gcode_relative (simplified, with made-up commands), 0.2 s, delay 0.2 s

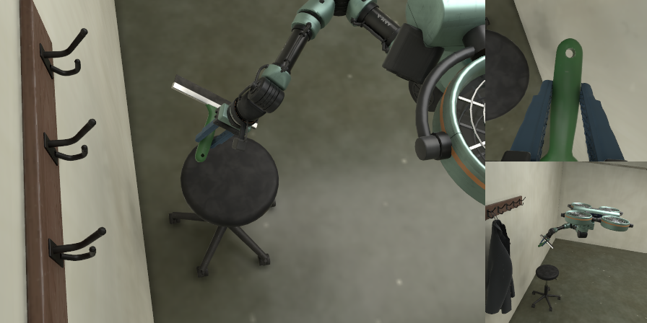R 539 -77 985, 52 -8 -85, 79 -33 51, 29. Camera 627 486 2102, -13 -40 -91, -98 20 6

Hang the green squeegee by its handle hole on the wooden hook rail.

G91 G1 X0.3 Y0.0 Z15.0 A0.0 B0.0 C0.0 S0.0
